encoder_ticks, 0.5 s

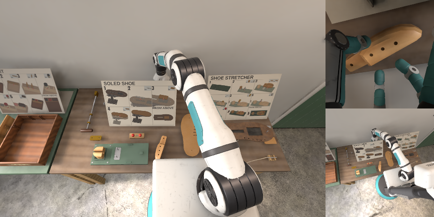R joints -15 71 56 -1 58 -6, 713 170 63, -8 -4 -100, 93 37 -9, 53, tips 0 -34 147, 112 -36 130, 20 28 147, -21 28 147, -112 -36 130. Torso joints 745. Base. Camera 14 186 917, 54 -2 -84, -3 -100 0
1879,2860,2680,2038,2705,1974,53,0,-34,147,112,-36,130,20,28,147,-21,28,147,-112,-36,130,745,0,0,2048

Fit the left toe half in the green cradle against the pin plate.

1879,2899,2652,2037,2694,1976,53,0,-35,147,114,-37,128,20,28,146,-20,28,147,-113,-36,129,745,0,0,2048
